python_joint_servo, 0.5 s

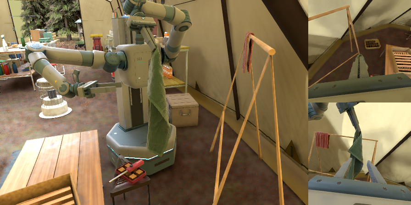R joints 39 109 -65 125 50 40 -148, 487 -403 815, 71 70 9, 70 -72 0, 60. L joints 125 -17 -80 69 -102 98 90, 593 -252 987, 69 -1 -72, 7 -99 8, 3. Torso joints 349. Camera 1395 -799 1084, -78 52 -34, 57 82 -4
right.servo_j([0.673, 1.894, -1.135, 2.188, 0.875, 0.703, -2.578])
right.gripper.move(0.060)
left.servo_j([2.186, -0.299, -1.401, 1.196, -1.785, 1.707, 1.574])
left.gripper.move(0.003)
torso.move(0.349)

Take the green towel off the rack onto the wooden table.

right.servo_j([0.691, 1.795, -1.080, 2.237, 0.910, 0.566, -2.626])
left.servo_j([2.214, -0.276, -1.474, 1.034, -1.603, 1.761, 1.765])
left.gripper.move(0.000)
